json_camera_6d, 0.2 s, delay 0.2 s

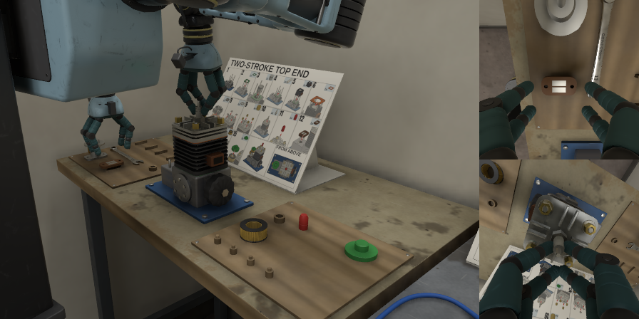R -77 -115 917, 4 91 42, -91 -14 39, 7, tips 18 -12 131, 19 11 131, -19 5 130, -19 -5 130. L -340 -37 1122, 0 94 34, 76 -22 61, 64, tips 18 40 131, 19 -40 131, -19 -40 131, -19 40 131. Base. Camera 412, 0 -94 -34
{"right": {"position": [-0.077, -0.115, 0.917], "rotation": [-0.414, 0.393, -0.821, -0.909, -0.141, 0.391], "gripper": 0.007, "thumb": [0.018, -0.012, 0.131], "index": [0.019, 0.011, 0.131], "middle": [-0.019, 0.005, 0.130], "ring": [-0.019, -0.005, 0.130]}, "left": {"position": [-0.340, -0.037, 1.122], "rotation": [-0.649, -0.257, 0.716, 0.761, -0.224, 0.609], "gripper": 0.064, "thumb": [0.018, 0.040, 0.131], "index": [0.019, -0.040, 0.131], "middle": [-0.019, -0.040, 0.131], "ring": [-0.019, 0.040, 0.131]}, "base": [0.000, 0.000, 0.000]}

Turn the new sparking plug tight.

{"right": {"position": [-0.078, -0.115, 0.917], "rotation": [-0.414, 0.393, -0.821, -0.910, -0.140, 0.391], "gripper": 0.019, "thumb": [0.018, -0.019, 0.131], "index": [0.019, 0.019, 0.131], "middle": [-0.019, 0.014, 0.130], "ring": [-0.019, -0.014, 0.130]}, "left": {"position": [-0.341, -0.036, 1.122], "rotation": [-0.649, -0.257, 0.716, 0.761, -0.224, 0.609], "gripper": 0.064, "thumb": [0.018, 0.040, 0.131], "index": [0.019, -0.040, 0.131], "middle": [-0.019, -0.040, 0.131], "ring": [-0.019, 0.040, 0.131]}, "base": [0.000, 0.000, 0.000]}
